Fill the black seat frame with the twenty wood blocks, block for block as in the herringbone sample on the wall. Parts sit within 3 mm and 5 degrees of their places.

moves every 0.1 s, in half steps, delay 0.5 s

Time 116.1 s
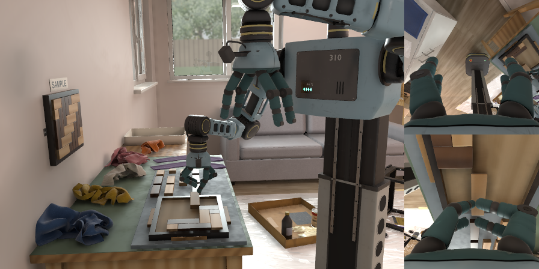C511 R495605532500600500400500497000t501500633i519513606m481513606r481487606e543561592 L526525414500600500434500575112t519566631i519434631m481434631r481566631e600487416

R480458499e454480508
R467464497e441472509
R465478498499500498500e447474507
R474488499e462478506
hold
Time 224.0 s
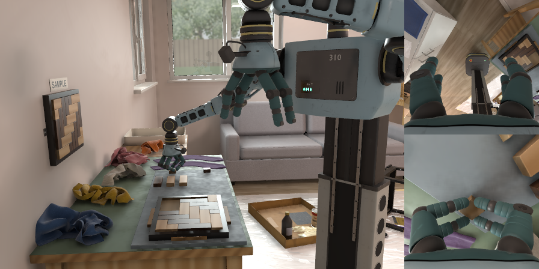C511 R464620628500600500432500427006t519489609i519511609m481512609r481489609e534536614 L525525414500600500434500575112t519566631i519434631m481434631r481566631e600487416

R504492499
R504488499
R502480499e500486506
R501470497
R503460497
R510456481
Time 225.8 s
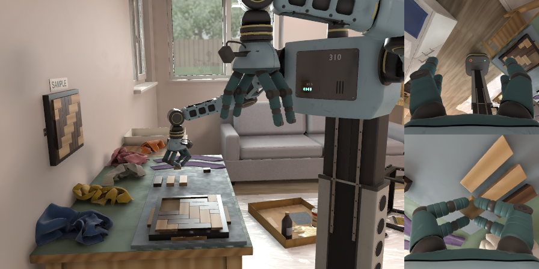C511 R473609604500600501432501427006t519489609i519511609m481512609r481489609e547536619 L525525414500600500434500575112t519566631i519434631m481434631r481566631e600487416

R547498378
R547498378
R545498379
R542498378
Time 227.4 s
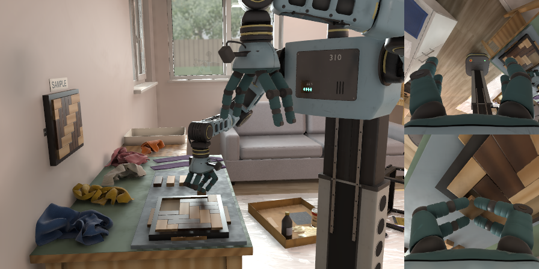C511 R498612538500600501431500427006t519489609i519511609m481512609r481489609e537551604 L525525414500600500434500575112t519566631i519434631m481434631r481566631e600487416

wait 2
R504500500
R504502500
R504508500
R504510499
R503512497
R504512494
R505512496
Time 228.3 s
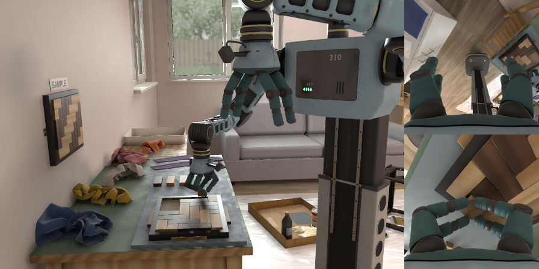C511 R498612538500600500432500427006t519489609i519511609m481512609r481489609e537551604 L525525414500600500434500575112t519566631i519434631m481434631r481566631e600487416

R506512498
R504510500
hold
hold
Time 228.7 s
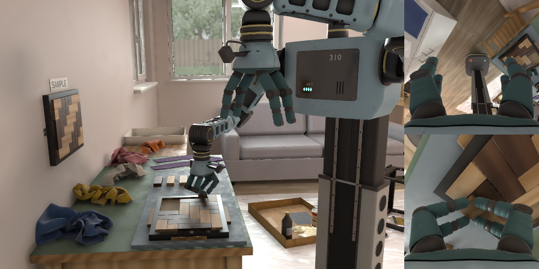C511 R498614538500600500432500427006t519489609i519511609m481512609r481489609e537551603 L525525414500600500434500575112t519566631i519434631m481434631r481566631e600487416

hold
hold
Rt500503498i500494496m500494495r500506495
Rt500500501i500500499m500499500r500500501
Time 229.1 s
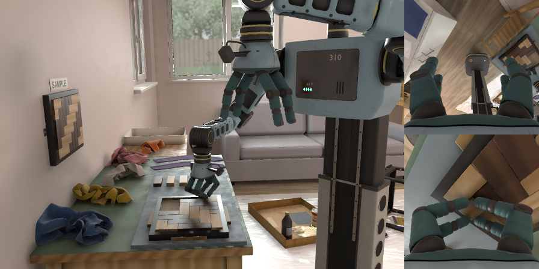C511 R499616537500600500432500427006t519489609i519511609m481512609r481489609e538552603 L525525414500600500434500575112t519566631i519434631m481434631r481566631e600487416

Rt500498500i500502500m500502500r500498500
Rt500495500i500505500m500505500r500495500
Rt500489499i500511500m500511500r500489499
Rt500490500i500510500
hold
Rr500497500
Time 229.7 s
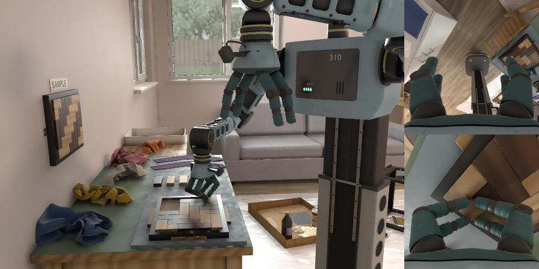C511 R499616537500600500432500427007t519489610i519512609m481512609r481488610e538552603 L525525414500600500434500575112t519566631i519434631m481434631r481566631e600487416

hold
hold
hold
hold
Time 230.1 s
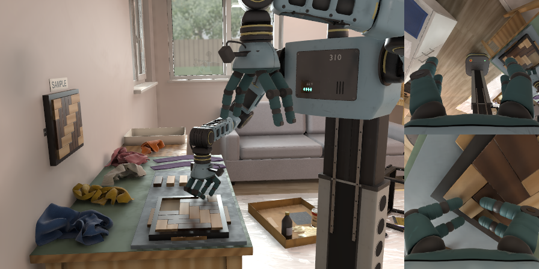C511 R499616537500600500432500427026t519479609i519521609m481521609r481479609e538552603 L525525414500600500434500575112t519566631i519434631m481434631r481566631e600487416

R500494500
R496490500
R483488500
R463492497
R456498497
R467508497
R485510499
hold
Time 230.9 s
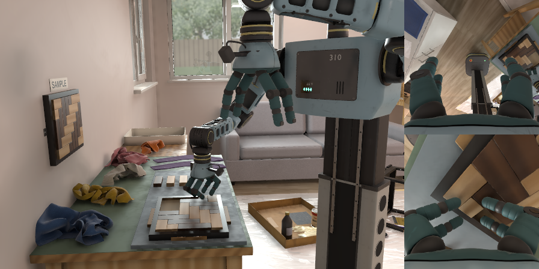C511 R498616537500600500432500427029t519477609i519523609m481523609r481478609e537552602 L525525414500600500434500575112t519566631i519434631m481434631r481566631e600487416

R501496502
R500482506500502500500
R491470522500510500500
R478466551500520500500
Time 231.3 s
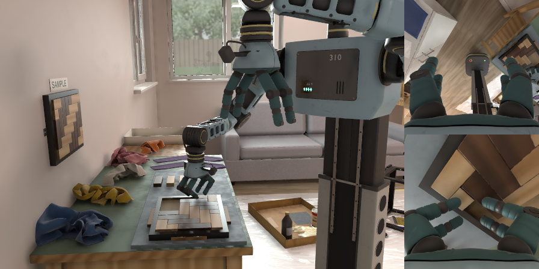C511 R493615537500600500432501427029t519477609i519523609m481523609r481478609e534552600 L525525414500600500434500575112t519566631i519434631m481434631r481566631e600487416

R466470587500534500500
R460480623500548500500
R462488651500556500500
R468494663501562502500
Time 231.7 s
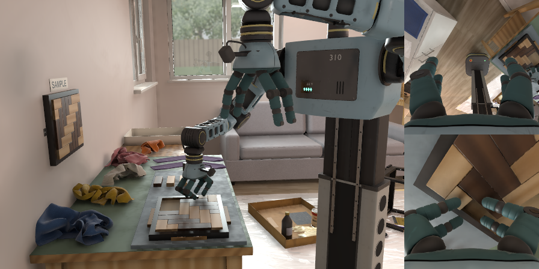C511 R492615537500600500431500427029t519477609i519523609m481523609r481478609e534552601 L526525414500600500434500575112t519566631i519434631m481434631r481566631e600487416

R476498667503564501500
R479504668503564501500
R481510656503560501500
R482516637503552501500
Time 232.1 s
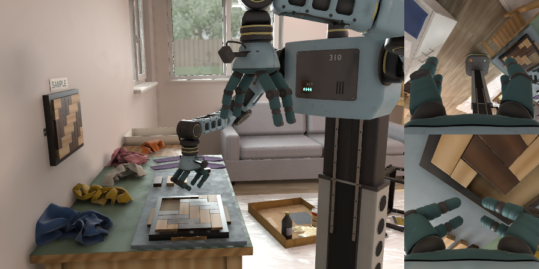C511 R486611551501600499419500442029t519477609i519523609m481523609r481478609e540547608 L525525414500600500434500575112t519566631i519434631m481434631r481566631e600487416

R485518604503540501500
R489514568503528501500
R495508538
hold
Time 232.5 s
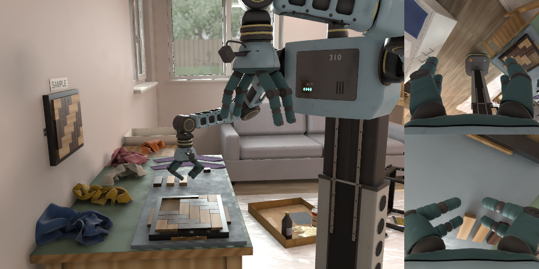C511 R482611574500600499405500469029t519477609i519523609m481523609r481478609e548545613 L526525414500600500434500575112t519566631i519434631m481434631r481566631e600487416

R502502506502502499500
hold
hold
hold
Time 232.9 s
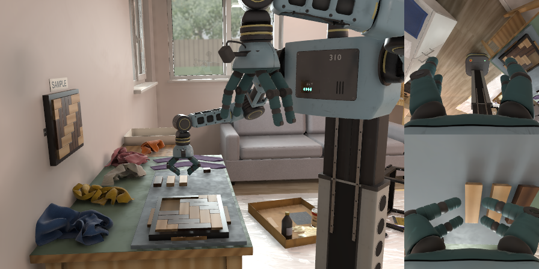C511 R479613594500600499400500495029t519477609i519523609m481523609r481478609e552545613 L525525414500600500434500575112t519566631i519434631m481434631r481566631e600487416

hold
hold
R502508499
R502518499
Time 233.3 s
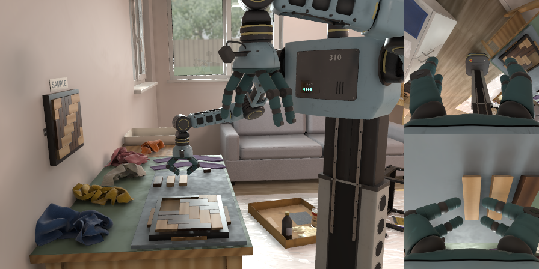C511 R478614595500600500400500497029t519477609i519523609m481523609r481478609e552545613 L525525414500600500434500575112t519566631i519434631m481434631r481566631e600487416

R502526499
R502530499
R504526499
R504518499
hold
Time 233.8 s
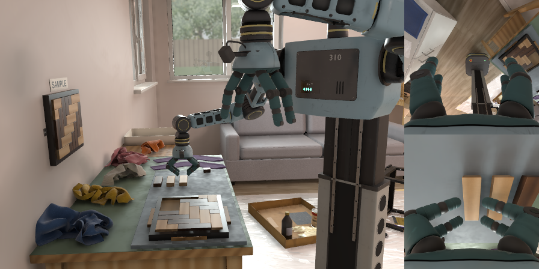C511 R478615595500600500400500496029t519477609i519523609m481523609r481478609e551545613 L525525414500600500434500575112t519566631i519434631m481434631r481566631e600487416

hold
hold
hold
Rt500505500i500495500m500495500r500505500
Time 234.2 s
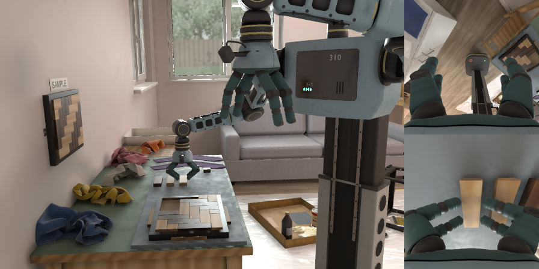C511 R478619595500600500400500496029t519477609i519523609m481523609r481478609e551546612 L525525414500600500434500575112t519566631i519434631m481434631r481566631e600487416

hold
Rt500505500i500495500m500495500r500505500
Rt500501499i500498499m500498499r500502499
Rt500502498i500496497m500496497r500504497
hold
Rt500503499i500496498m500496498r500504498
